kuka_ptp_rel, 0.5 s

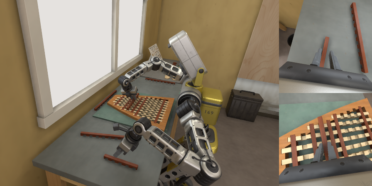R joints 108 5 -120 75 -69 105 146, 447 -116 65, -20 -54 -82, -97 0 24, 15. L joints 127 120 -113 132 -104 79 12, 322 441 62, 50 -1 -87, -2 -100 0, 25. Torso joints 328. Base. Camera 73 1024 670, 25 -87 -42, -95 -31 8

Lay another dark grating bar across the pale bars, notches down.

R: PTP_REL {A1 -1.40, A2 0.37, A3 0.61, A4 -0.60, A5 0.07, A6 -1.77, A7 -0.65}
R: GRIP(0.0)
L: PTP_REL {A1 -1.42, A2 1.02, A3 -2.29, A4 0.02, A5 -2.04, A6 -3.00, A7 -0.45}
